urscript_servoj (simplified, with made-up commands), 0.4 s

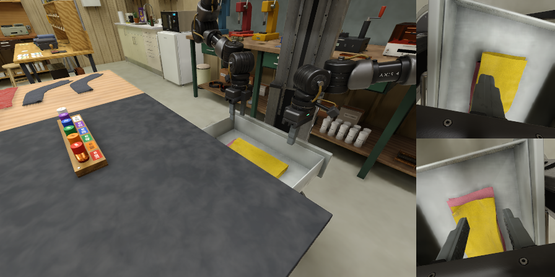R joints -19 30 -59 115 11 -80 -22, 121 -164 813, 0 0 -100, -96 27 0, 50. L joints -4 19 -75 105 29 -83 -58, 174 72 804, 8 -2 -100, 96 -27 8, 0. Torso joints 945. Base. Camera 768 151 1189, -66 -48 -57, -57 82 -2
right: servoj([-0.3243, 0.5226, -1.0299, 2.0155, 0.1892, -1.4027, -0.3788])
right: rq_move(139)
left: servoj([-0.0765, 0.3333, -1.3119, 1.8397, 0.4993, -1.4463, -1.0125])
left: rq_move(255)
set_torso([0.945])
set_base([0.000, 0.000, 0.0000])

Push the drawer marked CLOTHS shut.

right: servoj([-0.3202, 0.5920, -1.0520, 2.1943, 0.1894, -1.5326, -0.3423])
left: servoj([0.2451, 0.4451, -2.0372, 1.9538, 0.7577, -1.4323, -0.6053])
set_base([0.000, 0.000, 0.0003])
